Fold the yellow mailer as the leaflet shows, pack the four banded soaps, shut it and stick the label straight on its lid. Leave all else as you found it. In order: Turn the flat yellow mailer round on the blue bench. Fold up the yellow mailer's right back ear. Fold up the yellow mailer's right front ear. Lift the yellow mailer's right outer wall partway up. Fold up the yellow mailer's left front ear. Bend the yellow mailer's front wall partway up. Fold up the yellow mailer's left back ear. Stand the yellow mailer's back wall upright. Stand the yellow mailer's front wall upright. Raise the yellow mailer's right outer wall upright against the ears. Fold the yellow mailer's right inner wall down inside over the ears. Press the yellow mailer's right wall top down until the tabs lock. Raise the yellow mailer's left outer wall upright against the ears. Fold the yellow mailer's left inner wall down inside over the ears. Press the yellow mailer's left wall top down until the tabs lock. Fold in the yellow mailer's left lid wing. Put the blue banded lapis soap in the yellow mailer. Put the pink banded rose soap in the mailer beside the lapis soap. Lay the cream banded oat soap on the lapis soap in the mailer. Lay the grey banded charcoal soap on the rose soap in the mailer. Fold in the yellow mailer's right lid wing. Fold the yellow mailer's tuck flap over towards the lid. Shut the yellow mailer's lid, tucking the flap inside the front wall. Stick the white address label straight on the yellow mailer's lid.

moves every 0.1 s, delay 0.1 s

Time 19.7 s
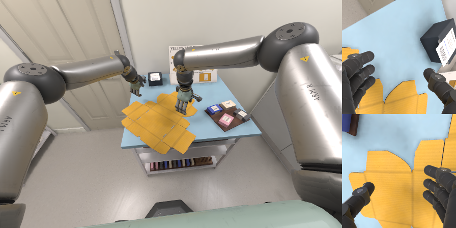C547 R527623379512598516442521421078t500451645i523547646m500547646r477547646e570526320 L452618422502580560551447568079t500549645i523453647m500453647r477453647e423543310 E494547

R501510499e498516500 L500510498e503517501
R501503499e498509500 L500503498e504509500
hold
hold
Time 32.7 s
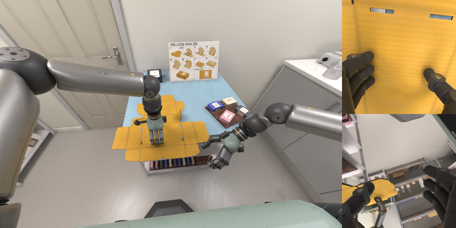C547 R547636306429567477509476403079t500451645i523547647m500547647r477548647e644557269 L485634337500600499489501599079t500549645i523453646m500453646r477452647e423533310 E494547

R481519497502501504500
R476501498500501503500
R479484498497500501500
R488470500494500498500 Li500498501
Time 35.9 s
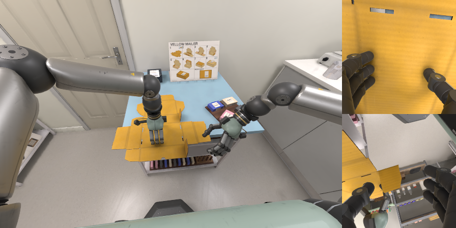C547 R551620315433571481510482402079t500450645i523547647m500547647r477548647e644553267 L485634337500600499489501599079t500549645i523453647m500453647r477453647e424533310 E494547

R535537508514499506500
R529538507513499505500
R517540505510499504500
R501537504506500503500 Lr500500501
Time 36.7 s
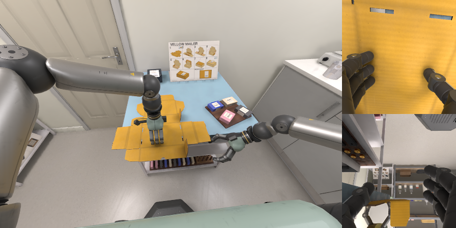C547 R558645319425566495513507401079t500450645i523547647m500547647r477548647e645558263 L485634337500600499489501599079t500549645i523452647m500452647r477453647e424532310 E494547

R489460500498500498500
R487456501497500496500
R483455502496500495500
R478458502495499494500
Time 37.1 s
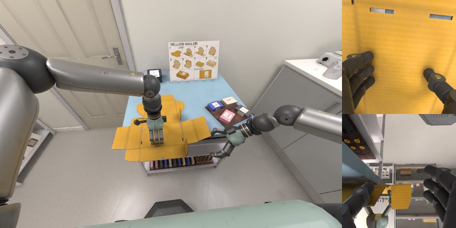C547 R553628319428569494512504401079t500451645i523547647m500547647r477548647e645555263 L485634337499600499489501599079t500549645i523452647m500452647r477453647e424533310 E494547

R474461502495499493500e491483527
R469466502494499493500t500500501
R465470501494499492500
R462476500495499491500
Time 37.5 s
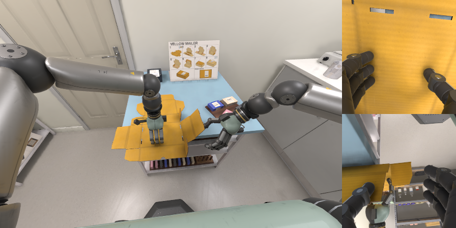C547 R541611320436575487513494401078t500451645i523547647m500547647r477548647e639546278 L485633337499600499489501599079t500549645i523452647m500452647r477453647e424532310 E494547

R459482499496499489500
R459487499498498489500
R462491498500498489500
R469490499501498489500t500500499
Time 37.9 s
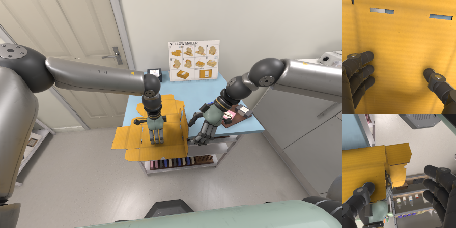C547 R524604320449584482513487402079t500451646i523547647m500547647r477548647e624536297 L486633337499600499489501599079t500549645i523452647m500452647r477453647e424532309 E494547

R478480503503498488500
R486477504503499490500 Li500497500
R493486502501499495500
hold
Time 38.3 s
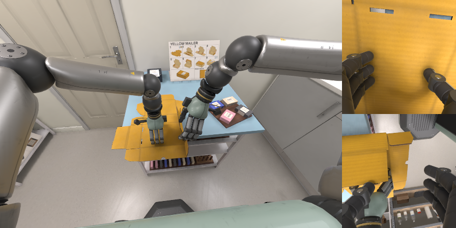C547 R516596320463592484513488402078t500451645i523547647m500547647r477548647e613526304 L486633337500600499489501599079t500549645i523452646m500452647r477453647e424532309 E494547

R501500501500500500500
hold
hold
Li500497501m500499501
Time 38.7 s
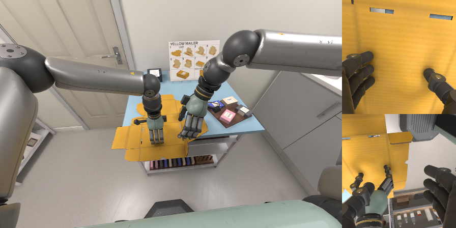C547 R517596321464592484513488402079t500451645i523547647m500547647r477548647e612526304 L486633337500600499489501599079t500549645i523452646m500452646r477453646e424532309 E494547

R499501500
R499501501
hold
hold
hold
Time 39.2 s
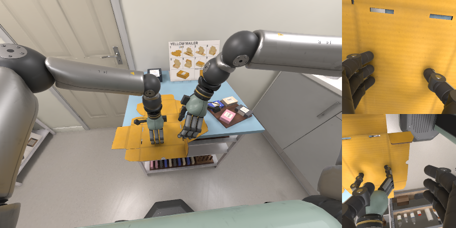C547 R516597321463592484513488402079t500451645i523547647m500547647r477548647e612526304 L486633337500600499489501599079t500549645i523452647m500452647r477453647e424532309 E494547

R493505506502500496500 L488499500499500493500
R486511514503501493500e472489516 L478487501497500485500
R481513516504501491500 L472479498496500482500t500501501i500499500m500501500
R482513514504501491500 L472477489496500483500t500499500i500502499
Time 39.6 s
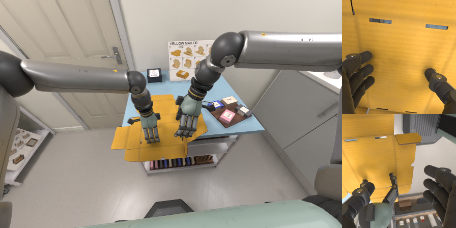C547 R512601326471595487512490401079t500451645i523547647m500547647r477548647e603523309 L479629336516598494490508599083t500552645i523450647m500451647r477452647e407533302 E494547

R486514513504501491500 L473481474497499485500t500498500m500501499
R488515513504501492500 L473485462497498486500
R487519512504500492500 L473488458497498487500i500501500
R486525512504500491500 L471490458496499487500t500499500e451511449
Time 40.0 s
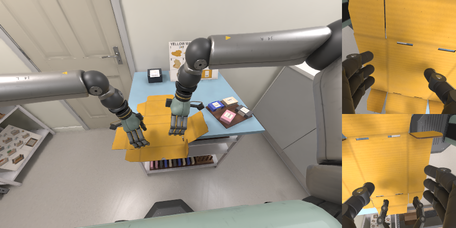C547 R506609332484598492510494401079t500451645i523547647m500547647r477548647e587522315 L467622322537592490490514599080t500550645i523452646m500452646r477452647e382537285 E494547

R486534512505500490500 L471491459496499487500
R487542510505500490500 L470493460496498486500
R490541506504500493500 L469500463496497486500
R493535503504500495500 L467508466496497485500
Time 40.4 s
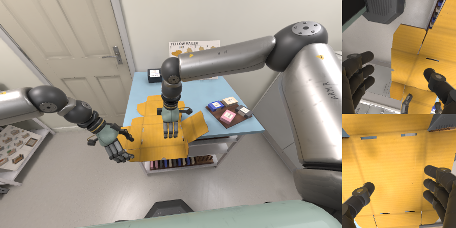C547 R501625337498600498509498400079t500451645i523547647m500547647r477548647e570527321 L455620305556582487491521597080t500550645i523452647m500452646r477452647e365545258 E494547

R498525501 L470512472496497485500
R501518500e492508503 L474513478496497487500
R502515500 L485509487497498493500
R501514500500500500500
